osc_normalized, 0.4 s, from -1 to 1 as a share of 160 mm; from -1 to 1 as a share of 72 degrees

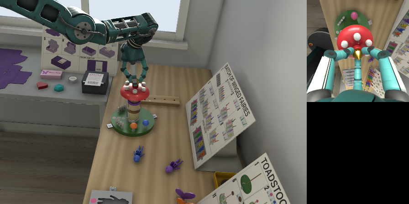R 601 -88 220, 2 -17 -98, 19 -97 18, 21, tips 0 -19 152, 17 10 152, -16 9 152. Base. Camera -110 -695 785, 66 47 -58, 63 -77 10

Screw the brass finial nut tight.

[0.002, 0.000, 0.000, 0.004, 0.001, -0.635, 0.91, 0.000, 0.000, 0.000, -0.004, 0.008, 0.002, 0.001, 0.000, 0.006, 0.000, 0.000, 0.000]
